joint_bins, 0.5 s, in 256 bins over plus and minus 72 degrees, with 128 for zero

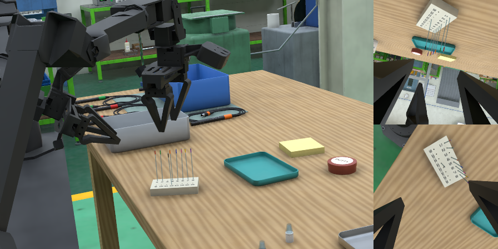R joints 53 34 51 3 94 84, 368 -48 148, -2 5 -100, 52 85 3, 66. L joints 86 30 81 -61 77 107, 267 -8 125, 86 2 -52, -2 100 0, 45. Camera 176 -1067 424, 21 94 -27, 97 -24 -8

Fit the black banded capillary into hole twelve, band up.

done
